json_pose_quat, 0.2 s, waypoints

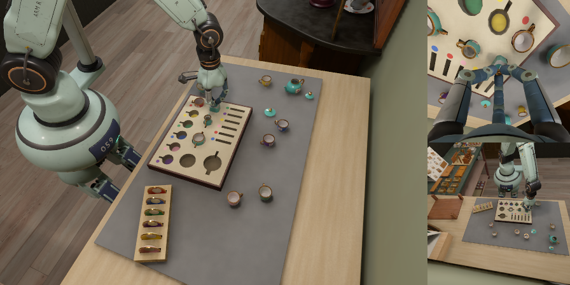R 387 221 76, -1 0 -100, -6 100 0, 6, tips 0 -12 146, 10 6 146, -9 5 146. Base. Camera 660 -344 682, -28 53 -80, 93 36 -8
{"arm": {"position": [0.387, 0.221, 0.076], "rotation": [0.004, 0.028, -1.000, 0.002], "gripper": 0.006, "thumb": [0.000, -0.012, 0.146], "index": [0.010, 0.006, 0.146], "middle": [-0.009, 0.005, 0.146]}, "base": [0.000, 0.000, 0.000]}

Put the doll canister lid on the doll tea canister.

{"arm": {"gripper": 0.000, "thumb": [0.000, -0.008, 0.144], "index": [0.005, 0.003, 0.143], "middle": [-0.004, 0.001, 0.143]}}
